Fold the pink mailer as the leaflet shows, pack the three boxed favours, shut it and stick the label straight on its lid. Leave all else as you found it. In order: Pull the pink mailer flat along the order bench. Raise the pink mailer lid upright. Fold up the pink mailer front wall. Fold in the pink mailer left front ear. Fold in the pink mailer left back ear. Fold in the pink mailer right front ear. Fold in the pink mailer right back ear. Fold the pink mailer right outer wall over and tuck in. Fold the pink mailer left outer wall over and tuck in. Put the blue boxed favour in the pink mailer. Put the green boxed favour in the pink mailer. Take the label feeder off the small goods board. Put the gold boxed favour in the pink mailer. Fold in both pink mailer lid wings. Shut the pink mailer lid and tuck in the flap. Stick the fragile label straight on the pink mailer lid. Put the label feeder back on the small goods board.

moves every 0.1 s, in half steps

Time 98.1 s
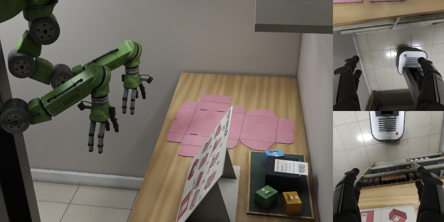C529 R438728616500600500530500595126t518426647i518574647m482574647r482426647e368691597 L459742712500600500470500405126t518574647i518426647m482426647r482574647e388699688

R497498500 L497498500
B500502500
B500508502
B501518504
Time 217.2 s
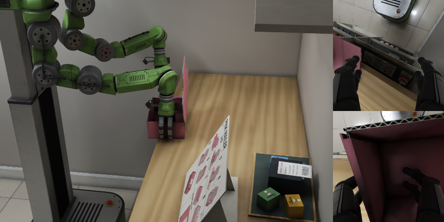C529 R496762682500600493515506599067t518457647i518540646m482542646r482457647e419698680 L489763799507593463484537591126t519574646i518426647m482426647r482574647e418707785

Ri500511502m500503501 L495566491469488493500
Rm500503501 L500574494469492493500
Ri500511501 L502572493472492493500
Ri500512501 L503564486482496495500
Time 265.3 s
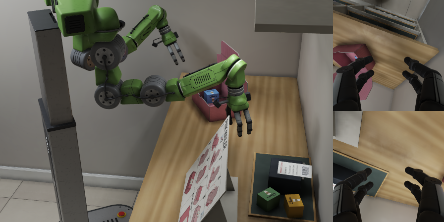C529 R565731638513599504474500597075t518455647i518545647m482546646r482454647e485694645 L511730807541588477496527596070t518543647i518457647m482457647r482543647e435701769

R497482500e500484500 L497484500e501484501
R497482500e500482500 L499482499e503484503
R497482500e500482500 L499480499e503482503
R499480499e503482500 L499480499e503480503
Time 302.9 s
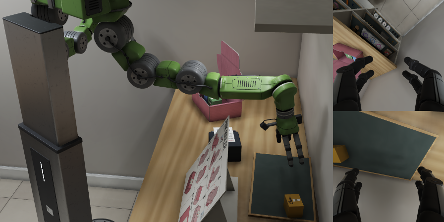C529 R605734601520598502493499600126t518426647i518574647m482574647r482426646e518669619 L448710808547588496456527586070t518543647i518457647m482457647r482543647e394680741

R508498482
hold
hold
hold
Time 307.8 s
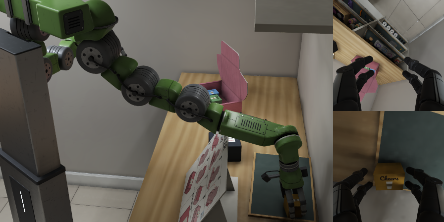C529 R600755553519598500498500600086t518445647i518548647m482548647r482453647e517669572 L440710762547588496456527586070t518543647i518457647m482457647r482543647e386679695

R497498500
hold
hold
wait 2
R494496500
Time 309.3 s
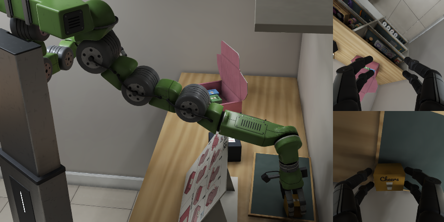C529 R600756553518598500498500600072t518456647i518544647m482544647r482456647e517670572 L440710762547588496456527586070t518543647i518457647m482457647r482543647e386679695

Rt500504500i500495500m500495500r500505500
Rt500505500i500495500m500495500r500505500
Rt500505500i500495500m500495500r500505500
Rt500505500i500495500m500495500r500505500
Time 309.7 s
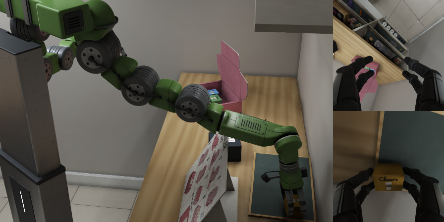C529 R599756553518598500498500600063t518460647i518539647m482539647r482462647e517670572 L440710762547588496456527586070t518543647i518457647m482457647r482543647e386679695

Rt500505500i500500499m500500499r500501500
Rt500501500i500498500m500498500r500502500
Rt500504499i500491499m500491499r500508499
Rt500508499i500484498m500484498r500514498
R496492498t500511498i500482497m500482497r500517497
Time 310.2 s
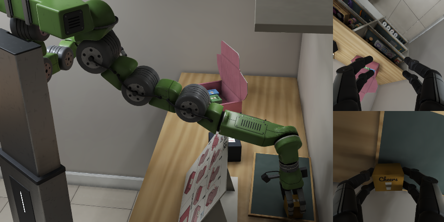C529 R599756553518598500498500600058t518463647i518536647m482537647r482463647e517670572 L440710762547588496456527586070t518543647i518457647m482457647r482543647e386679695

R496480498i500484497m500484497
R497458500
R496426501
R496404507500498500500
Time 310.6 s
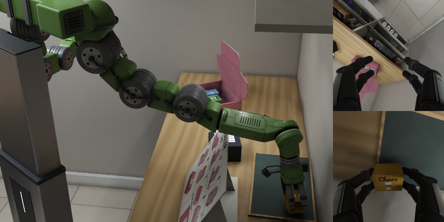C529 R600748553519598500498500600057t518463646i518536647m482536647r482463647e515669573 L440710762547588496456527586070t518543647i518457647m482457647r482543647e386679695

R492404518500492500500
R490424539500486500500
R488454569501474501500
R487480594500464503500
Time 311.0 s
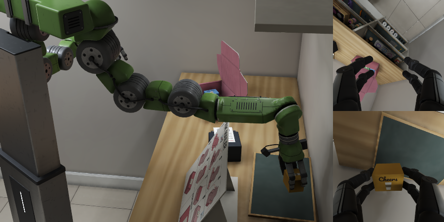C529 R598732561519598502488500599057t518463646i518536647m482536647r482463647e511667577 L440710762547588496456527586070t518543647i518457647m482457647r482543647e386679696

R484492606499460501500
R483492607500460500500
R483490604503460500500
R484490603501460501500
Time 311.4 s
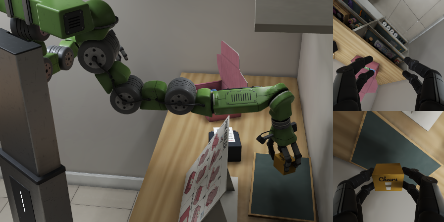C529 R596731583517598507460501592057t518463646i518536647m482536647r482463647e507670586 L440710762547588496456527586070t518543647i518457647m482457647r482543647e386679695

R484492603500460500500
R483490604500460500500
R483492604503462500500
R481492600501462501500
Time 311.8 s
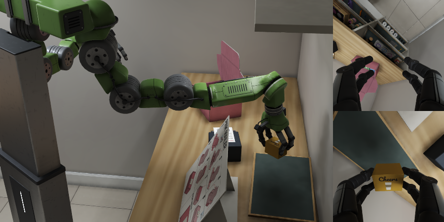C529 R593730605515598511436501577057t518463646i518536647m482536647r482463647e506671594 L440710762547588496456527586070t518543647i518457647m482457647r482543647e386679695

R475494590500460500500
R467492575500460500500
R457494562503460500500
R453494555503460500500
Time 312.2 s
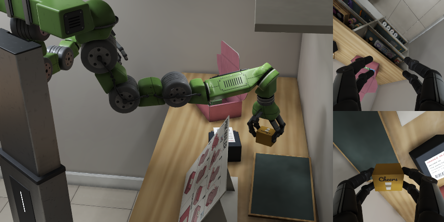C529 R586729622511598515417501555057t518463646i518536647m482536647r482463647e503672600 L440710762547588496456527586070t518543647i518457647m482457647r482543647e386679695

R450498552500462500500
R452496554500462500500
R453496555501460501500
R454496554501460501500
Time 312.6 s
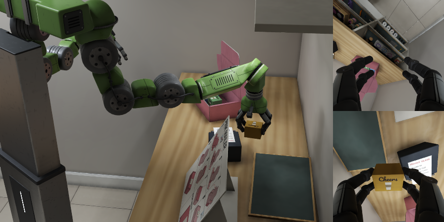C529 R578729632507598517406501533057t518463646i518536647m482536647r482463647e498674604 L440710762547588496456527586070t518543647i518457647m482457647r482543647e386679695

R452498554500460500500
R452496554500462500500
R452498554501462501500
R453496552501460501500
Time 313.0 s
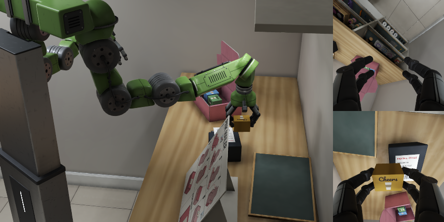C529 R567728645501598518400501502057t518463646i518536647m482536647r482463647e493675608 L440710762547588496456527586070t518543647i518457647m482457647r482543647e386679695

R453498552500460500500
R452496554500460500500
R452496554500462500500
R453496552501462501500
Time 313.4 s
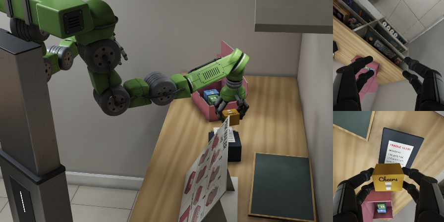C529 R557728656496598518404501473057t518463646i518536647m482536647r482463647e490676613 L440710762547588496456527586070t518543647i518457647m482457647r482543647e386679695

R453498552501460501500
R454496554500460500500
R452498554500462500500
R452496554501462501500
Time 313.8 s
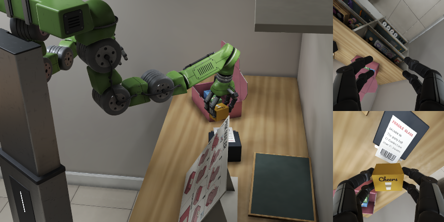C529 R547728668491598516415501447057t518463646i518536647m482536647r482463647e487676618 L440710762547588496456527586070t518543647i518457647m482457647r482543647e386679695

R452496554501460501500
R459496547500464500500
R475498526500480500500
hold
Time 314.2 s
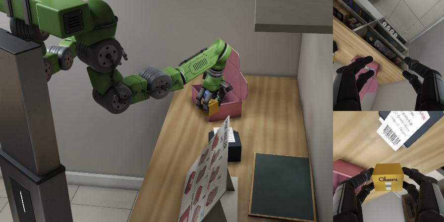C529 R540728677487598513430500429057t518463646i518536647m482536647r482463647e486675622 L440710763547588496456527585070t518543647i518457647m482457647r482543647e386679695

hold
R500498497
B501501499
B504506494
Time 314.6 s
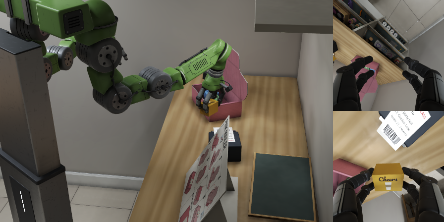C529 R540728677487598513430500429057t518463646i518536647m482536647r482463647e486675623 L440710762547588496456527586070t518543647i518457647m482457647r482543647e386679695

R499498499 B510514485
B518523476
B526531467
B532538460
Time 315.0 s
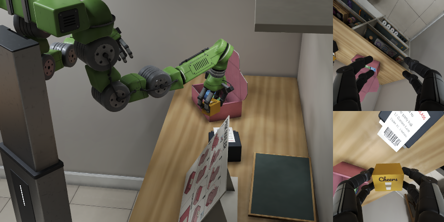C529 R542727677488598514425501434057t518463646i518536647m482536647r482463647e486675628 L448709769547588494461527588070t518543647i518457647m482457647r482543647e391679707

B536544453
B540549449
B543552445
B545553443
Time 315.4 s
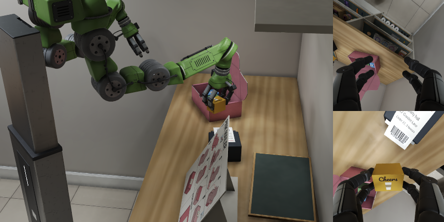C529 R547728682490598515418500443057t518463646i518536647m482536647r482463647e485675640 L466710784546588487473527592070t518543647i518457647m482457647r482543647e402679732

B545553443
B544552444
B541549448
B537544452
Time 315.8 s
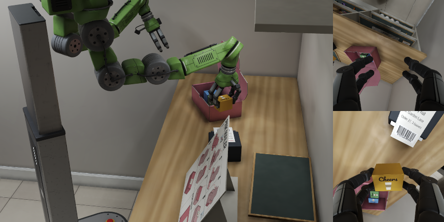C529 R556728685493598517409500459057t518463646i518536647m482536647r482463647e486675653 L494710801543588479490528596070t518543647i518457647m482457647r482543647e420679758

B532539458
B526532466
B520524474
B513516483
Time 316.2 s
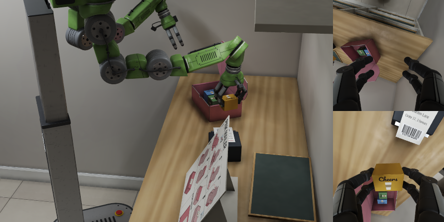C529 R561728686495598517405500469057t518463646i518536647m482536647r482463647e488675662 L512710808540588475500528596070t518543647i518457647m482457647r482543647e433679772

hold
hold
hold
hold
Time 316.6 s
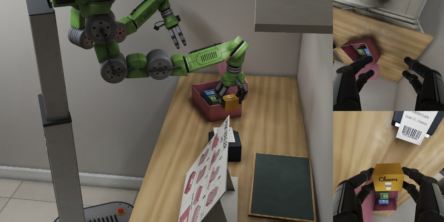C529 R561728686495598518405500470057t518463646i518536647m482536647r482463647e488675663 L513710808540588475501527596070t518543647i518457647m482457647r482543647e435679774

hold
hold
hold
hold
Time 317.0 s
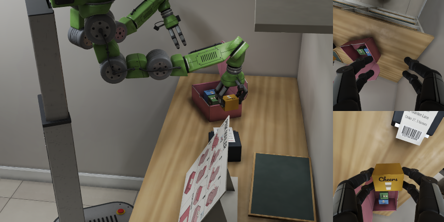C529 R562728686495598518405500470057t518463646i518536647m482536647r482463647e489675663 L514710808540588474501527596070t518543647i518457647m482457647r482543647e435679774

hold
hold
hold
hold
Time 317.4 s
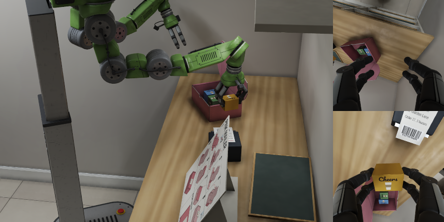C529 R561728686495598518405500470057t518463646i518536647m482536647r482463647e489675663 L514710808540588475501527596070t518543647i518457647m482457647r482543647e435679774

hold
hold
hold
hold
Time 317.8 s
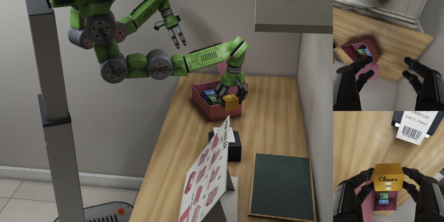C529 R562728686495598518405500470057t518463646i518536647m482536647r482463647e489675663 L514710808540588474501527596070t518543647i518457647m482457647r482543647e435679774

R493504537
R489510573
R487512594
R489510596
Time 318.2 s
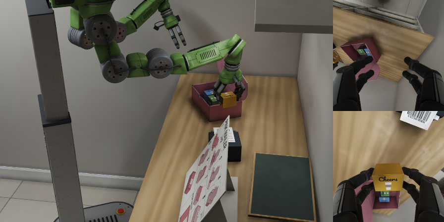C529 R560730698495598518405500470057t518463646i518536647m482536647r482463647e489676668 L514710808540588475501527596070t518543647i518457647m482457647r482543647e435679774

R489512596
R489512593
R487512592
R487516586
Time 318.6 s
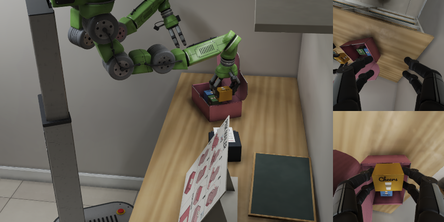C529 R558733718494598517405500470057t518463646i518536647m482536647r482463647e490675677 L514710808540588475501527596070t518543647i518457647m482457647r482543647e435679774

R491532558500498500500
R495554530
R497568508501500499500
R499572499
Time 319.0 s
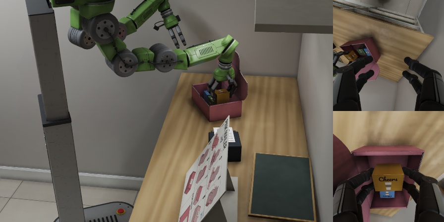C529 R557743727494598517405499469057t518463646i518536647m482536647r482463647e492677682 L514710808540588474501527596070t518543647i518457647m482457647r482543647e435679774

R497566494e506514500
R497558494
R497542497
R497526497
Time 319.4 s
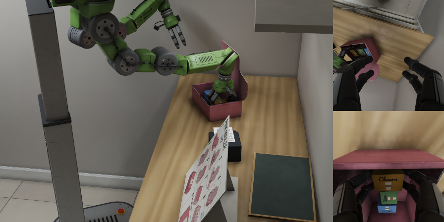C529 R557756727494598517405500470057t518463646i518536647m482536647r482463647e492680682 L514710808540588475501527596070t518543647i518457647m482457647r482543647e435679774

R499510499
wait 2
Rt500508499i500488498m500488498r500513498
Rt500503500i500496500m500496500r500504500
Rt500499500i500501500m500501500r500499500
Rt500499500i500501500m500501500r500499500
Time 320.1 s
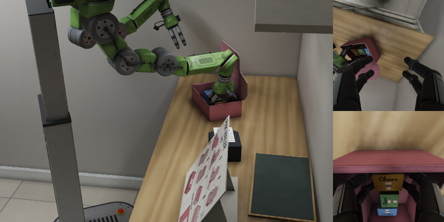C529 R557757727495598517405500470058t518462647i518537647m482537647r482463647e492681682 L514710808540588475501527596070t518543647i518457647m482457647r482543647e435679774

R497500497t500498500i500502500m500502500r500498500
Rt500498500i500502500m500502500r500498500
Rt500494500i500506500m500506500r500494500
Rt500494500i500507500m500507500r500493500
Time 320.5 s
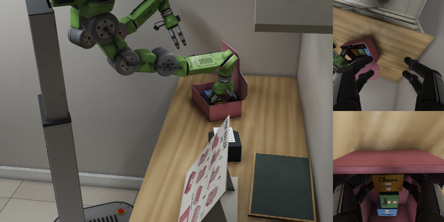C529 R557757727495598517405500470068t518457647i518541647m482541647r482458647e492681682 L514710808540588474501527596070t518543647i518457647m482457647r482543647e435679774

Rr500495500
hold
R497492497
R499462499
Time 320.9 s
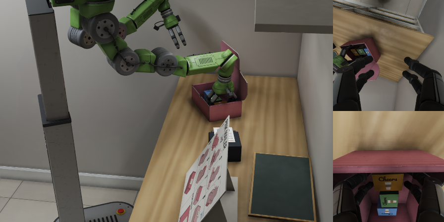C529 R557756727495598517405500470075t518454647i518545647m482545647r482455647e492681682 L514710808540588474501527596070t518543647i518457647m482457647r482543647e435679774

R499430499
R499410499
R497412494
R499422484503508503500
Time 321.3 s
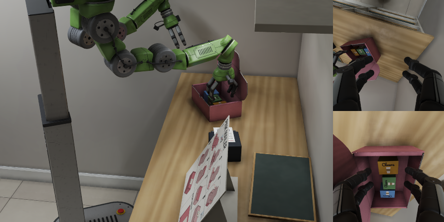C529 R557739726495598518405501470075t518454647i518545647m482545647r482455647e491676681 L514710808540588474501527596070t518543647i518457647m482457647r482543647e435679774

R498440472504516504500
R499462455505526506500
R499476441508532506500
R499484435510536507500
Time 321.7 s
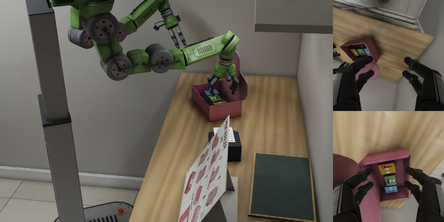C529 R557732719496597522401499487075t518454647i518545647m482545647r482455647e488674675 L514710808540588474501527596070t518543647i518457647m482457647r482543647e435679774

R498484436510536507500
R498486436510536507500
R498486436508536506500
R499484438508536506500
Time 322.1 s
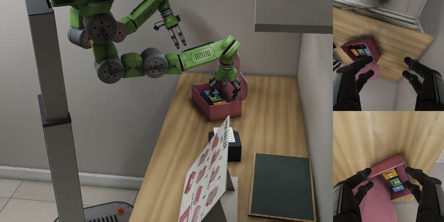C529 R557729704499595531401494516075t518454647i518545647m482545647r482455647e484675667 L514710808540588474501527596070t518543647i518457647m482457647r482543647e435679774

R499484438508536506500
R499488438510536507500
R498492436510536507500
R498494436510536505500
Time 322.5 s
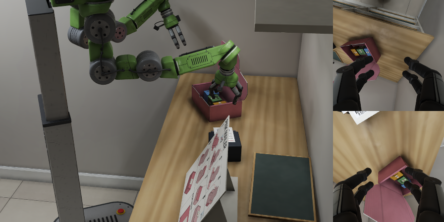C529 R558726691504593537409487541075t518454647i518545647m482545647r482455647e479675660 L514710808540588474501527596070t518543647i518457647m482457647r482543647e435679774

R496494438508536506500
R496494438508538506500
R499494438508538506500
R499496438508536506500
